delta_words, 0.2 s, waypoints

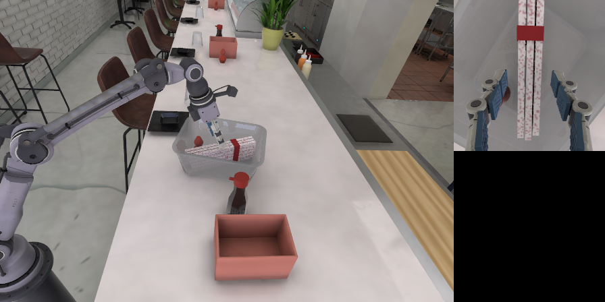R 7 481 639, 32 94 13, 39 0 -92, 56. Camera 1670, 5 64 76, 100 -8 0

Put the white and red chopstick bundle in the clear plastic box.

R left 14 up 46 near 7 tipaway 1 tipright 2
